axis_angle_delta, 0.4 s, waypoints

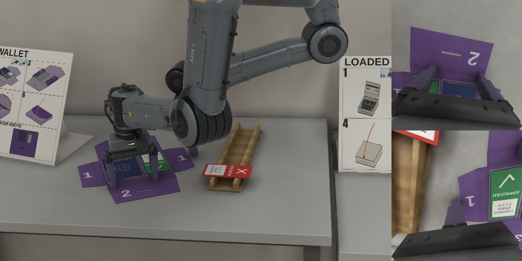R 293 -149 818, -5 -5 -100, 78 63 -7, 0. L 375 28 813, 0 0 -100, 78 63 0, 94. Base. Camera -360 1237 1585, 38 -82 -42, -92 -39 -6

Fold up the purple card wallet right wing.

right position: 0.3 0.2 -0.4; gripper: 0.0
left position: -0.1 0.0 -0.5; rotation: -0.66 -0.48 -0.58 0.1
base: 0.0 0.0 0.0
